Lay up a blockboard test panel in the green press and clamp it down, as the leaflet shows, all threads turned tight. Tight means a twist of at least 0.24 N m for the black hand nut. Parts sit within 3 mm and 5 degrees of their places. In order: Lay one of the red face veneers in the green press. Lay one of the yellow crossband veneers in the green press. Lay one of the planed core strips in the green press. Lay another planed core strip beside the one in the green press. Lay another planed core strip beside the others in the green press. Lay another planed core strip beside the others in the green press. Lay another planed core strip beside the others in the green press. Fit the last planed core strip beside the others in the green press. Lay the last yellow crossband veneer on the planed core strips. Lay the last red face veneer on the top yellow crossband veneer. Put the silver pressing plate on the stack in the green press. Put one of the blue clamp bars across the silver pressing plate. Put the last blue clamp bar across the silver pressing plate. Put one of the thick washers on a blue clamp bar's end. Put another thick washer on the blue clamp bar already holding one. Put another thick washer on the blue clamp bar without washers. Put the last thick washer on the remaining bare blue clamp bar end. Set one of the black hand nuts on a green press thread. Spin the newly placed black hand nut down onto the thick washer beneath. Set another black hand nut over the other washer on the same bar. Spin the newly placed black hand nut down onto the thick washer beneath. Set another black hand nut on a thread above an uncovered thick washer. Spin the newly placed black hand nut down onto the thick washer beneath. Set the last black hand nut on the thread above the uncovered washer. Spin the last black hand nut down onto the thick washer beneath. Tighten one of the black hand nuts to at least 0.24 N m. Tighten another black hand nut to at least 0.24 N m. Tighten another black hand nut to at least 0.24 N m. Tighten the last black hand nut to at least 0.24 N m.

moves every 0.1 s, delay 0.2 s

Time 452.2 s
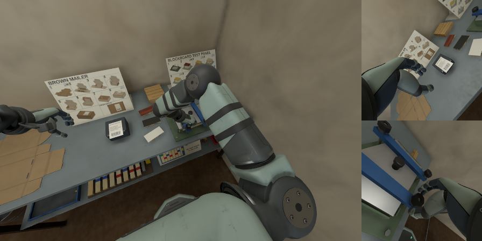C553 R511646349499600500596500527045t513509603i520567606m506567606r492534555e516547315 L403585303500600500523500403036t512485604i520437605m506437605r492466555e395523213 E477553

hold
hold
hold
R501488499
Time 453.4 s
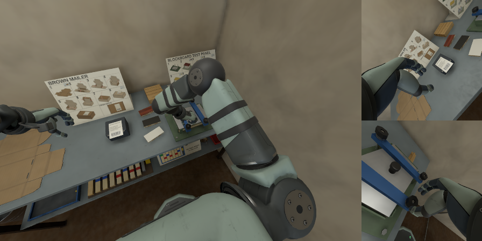C553 R511640349499600500596500527042t513512604i520566605m506567606r492534555e517543313 L403585304500600500523500403036t512485604i520437605m506437605r492466555e395523213 E477553

hold
R501499499
hold
R501500499500499500500t500499500i500501500
R502505497500493500500
R503511495499486500500i501500500
R503514496500482500500i500499500
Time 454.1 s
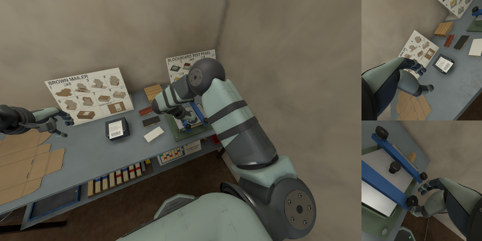C553 R511640349500600500596500528042t513512604i520567605m506567606r492534555e517543313 L403585303500600500523500403036t512485604i520437605m506437605r492466555e395523213 E477553

R502514498500480500500
R502509499500469500500
R502504500500456500500
R502500499500449500500
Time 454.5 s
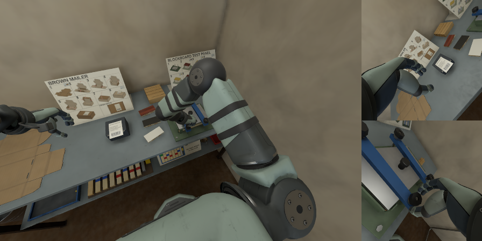C553 R511646348500600500586500551043t512512604i520566605m506567606r492534555e518543314 L403585303500600500523500403036t512485604i520437605m506437605r492466555e395523213 E477553

R502500499500448501500
R502500499500452501500
R501500500500455500500e536489504
R501500500499457500500e527488499
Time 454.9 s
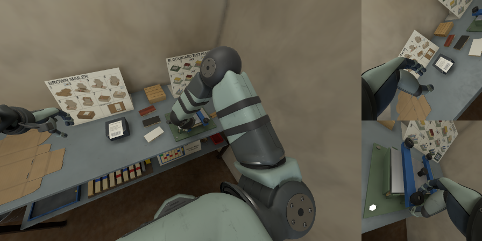C553 R512647348500600499529501596043t512512604i520566605m506567606r492534555e526536314 L403585304500600500523500403036t512485604i520437605m506437605r492466555e395523213 E477553

R500499500499458501500e522492499
R499498500500461502500
R500498500501475501500
R502499500501490501500
